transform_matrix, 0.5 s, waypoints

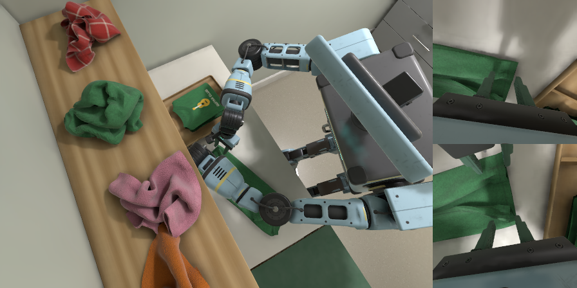R 507 -105 48, 18 16 -97, 64 -77 -1, 42. L 598 -32 46, -6 -6 -100, 64 -77 1, 42. Base. Camera 581 237 1044, -5 -34 -94, -99 14 0
right matrix: 0.748 0.638 0.184 0.507 0.617 -0.770 0.163 -0.105 0.246 -0.008 -0.969 0.048; gripper: 0.042
left matrix: 0.766 0.640 -0.062 0.598 0.638 -0.768 -0.059 -0.032 -0.085 0.005 -0.996 0.046; gripper: 0.042
base: 0.000 0.000 0.000

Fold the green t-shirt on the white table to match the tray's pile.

right matrix: 0.747 0.638 0.184 0.502 0.617 -0.770 0.163 -0.102 0.246 -0.008 -0.969 0.022
left matrix: 0.767 0.639 -0.062 0.597 0.636 -0.769 -0.059 -0.022 -0.085 0.006 -0.996 0.019
